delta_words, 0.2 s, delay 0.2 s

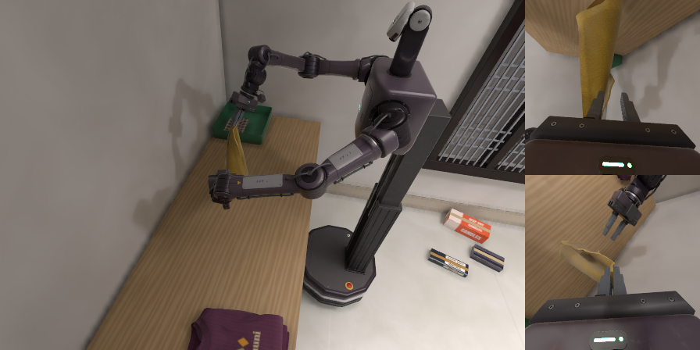R -101 641 947, -41 84 -36, -64 -55 -54, 3. L -151 818 836, -10 36 93, -99 1 -11, 30. Base. Camera 1145, 2 70 71, 100 -2 0

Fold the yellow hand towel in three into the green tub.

R right 1 up 1 tipaway 0 close 3 L left 11 down 7 away 18 tipnear 1 cw 6 tipleft 1 B500500500
